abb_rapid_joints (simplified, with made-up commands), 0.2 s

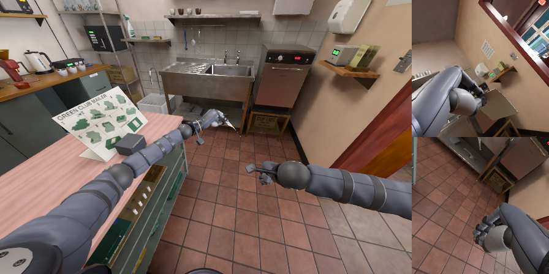R joints 84 46 -98 125 41 -77 87, 491 -135 99, 0 1 -100, 100 0 0, 0, tips 15 41 124, 21 51 126, 4 50 125, -12 51 122, -28 53 109. L joints 54 27 -52 66 -18 22 74, 738 55 205, 58 -66 -47, -31 35 -88, 0, tips 15 -43 123, 17 -51 126, 7 -45 63, -10 -43 56, -22 -42 51. Torso joints 651. Base. Camera 133 20 593, 75 17 -64, 23 -97 0
T_ROB_R: MoveAbsJ [83.5,46.2,-98.3,124.5,41.4,-76.8,86.5], v10, fine, tool0;
T_ROB_R: g_MoveTo 0.0;
T_ROB_R: Set_thumb [14.6,41.5,123.7];
T_ROB_R: Set_index [21.4,51.2,125.7];
T_ROB_R: Set_middle [4.5,49.7,125.0];
T_ROB_R: Set_ring [-12.3,51.2,121.8];
T_ROB_R: Set_little [-27.8,52.8,108.9];
T_ROB_L: MoveAbsJ [53.8,26.7,-52.3,65.7,-18.4,22.3,73.7], v10, fine, tool0;
T_ROB_L: g_MoveTo 0.0;
T_ROB_L: Set_thumb [14.9,-43.1,122.8];
T_ROB_L: Set_index [16.9,-51.0,125.5];
T_ROB_L: Set_middle [6.6,-44.8,62.9];
T_ROB_L: Set_ring [-9.8,-43.1,56.1];
T_ROB_L: Set_little [-21.9,-41.9,51.1];
Set_torso [650.9];
Set_base [0.0,0.0,0.0];

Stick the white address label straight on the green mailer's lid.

T_ROB_R: MoveAbsJ [83.6,46.5,-98.3,125.2,41.2,-77.1,86.8], v50, fine, tool0;
T_ROB_R: Set_thumb [15.7,44.2,123.4];
T_ROB_R: Set_index [21.0,48.0,124.7];
T_ROB_R: Set_middle [4.5,49.4,124.8];
T_ROB_R: Set_little [-27.7,52.8,108.9];
T_ROB_L: MoveAbsJ [53.6,27.2,-52.3,67.0,-18.4,21.5,73.8], v50, fine, tool0;
T_ROB_L: Set_thumb [20.4,-76.0,103.3];
T_ROB_L: Set_index [25.8,-10.4,97.6];
T_ROB_L: Set_ring [-9.9,-43.3,56.0];
T_ROB_L: Set_little [-21.6,-41.9,51.2];
Set_base [-6.9,0.0,-0.7];
